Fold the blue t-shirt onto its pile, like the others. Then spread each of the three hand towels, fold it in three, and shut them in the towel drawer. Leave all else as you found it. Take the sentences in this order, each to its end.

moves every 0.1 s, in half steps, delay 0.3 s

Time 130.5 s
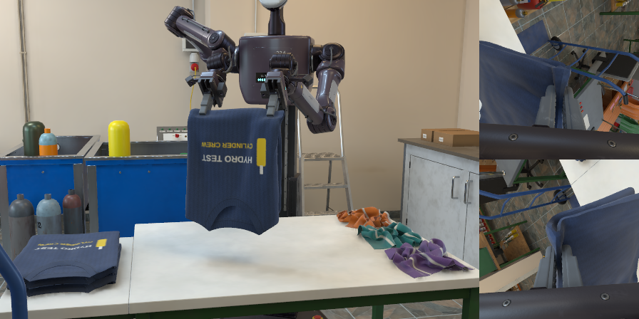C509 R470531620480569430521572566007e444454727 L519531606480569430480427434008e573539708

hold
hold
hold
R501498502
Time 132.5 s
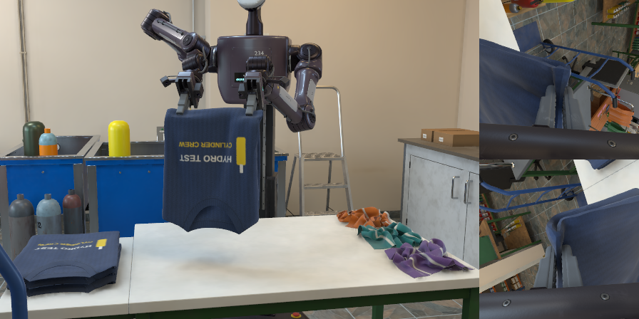C509 R452530618486567427513574566007e419455725 L502530608486567427488425435008e551539715

B505441520
B505440521
B505438522
B505437522
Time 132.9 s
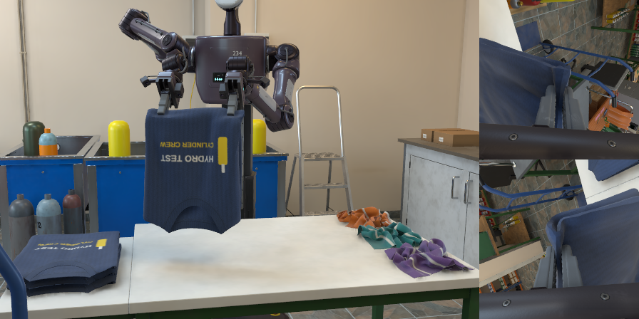C509 R437531617491567427509574567007e398455722 L488530610490567426491425434008e530539720

B505437522
B505436522
B505437522
B505438522
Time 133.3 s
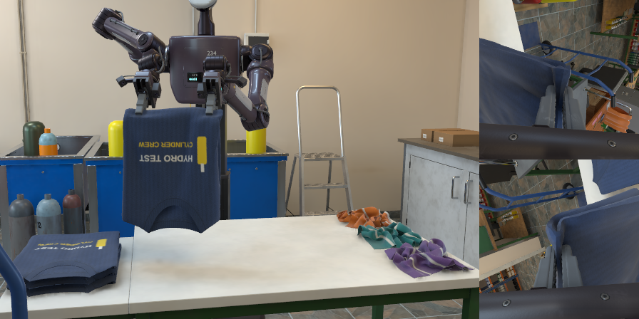C509 R421530615496567426505574567007e376455717 L472530612495567426496425434008e507539724

B505440521
R502498504498498502500 B504441520
B504444519
B504448518
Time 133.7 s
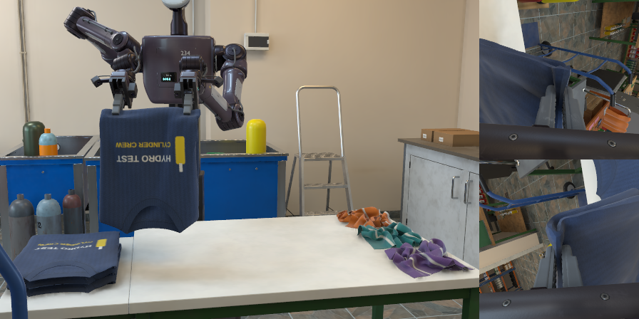C509 R406531612501567426501574567007e353455711 L457530612501567425500425433008e485539726

B504451517
B503454516
B503459515
B503464513
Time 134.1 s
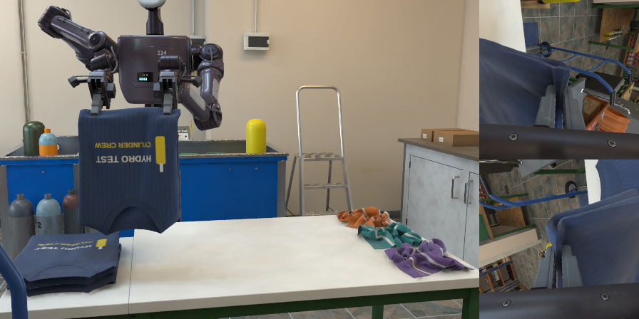C509 R392531609505567426496575567007e335455705 L443530612505567425504425434008e465539727

B502468510
B502473509
B501479508
B501484506
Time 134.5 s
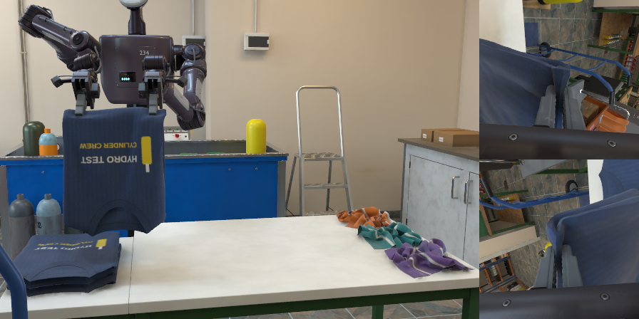C509 R383531606508567426493574566007e322455700 L434530611508567426507425434008e451539727

B501490503
B501495501
B503494501
B508485503
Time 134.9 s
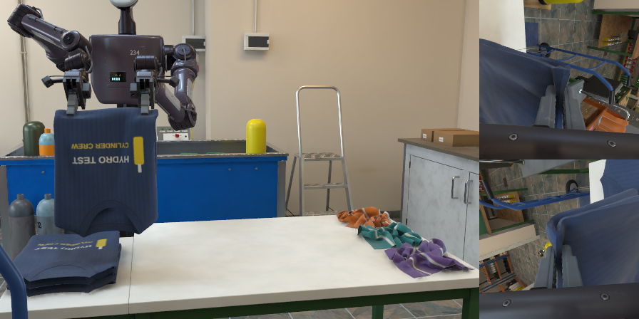C509 R379531605509567426492575566007e316455697 L430530611509567426508425434008e445539727

B515472506
B522460508
B527453508
B529449508
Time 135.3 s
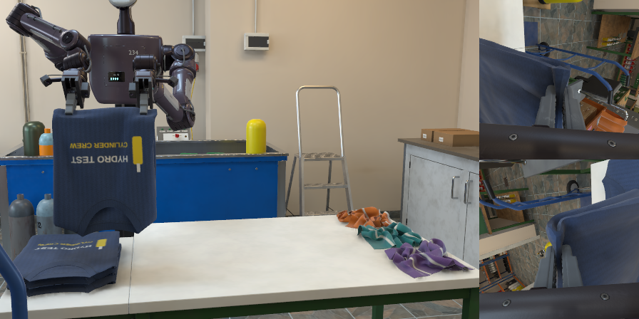C509 R378530602509566426491575566007e311455692 L428530608509566426509425434008e439539724

B529449509
R508494508 B527452510
B522460508
B516470506
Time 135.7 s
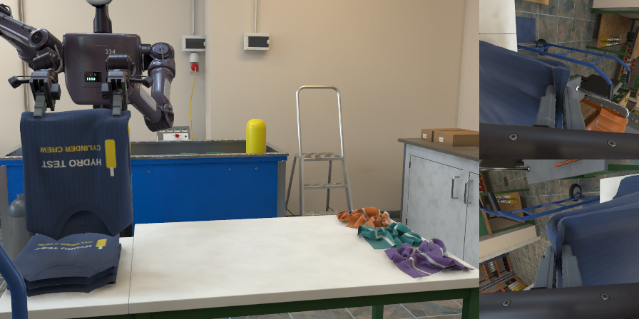C509 R359531584512567427490574566007e293455675 L409531592512567426510426434008e421539710

B510482503
hold
L506498506500500502500
hold
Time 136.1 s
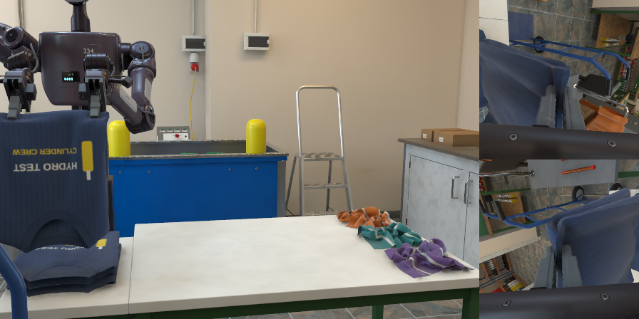C509 R351531575514567427488574566007e283455664 L401530584513567427511425434008e410539702

hold
hold
hold
hold
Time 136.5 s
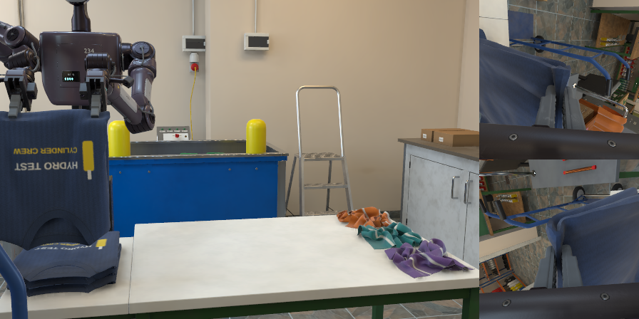C509 R352530576513567426488575565007e283455664 L403530585512567427512425434008e409539702

L500496504
hold
hold
L502498504
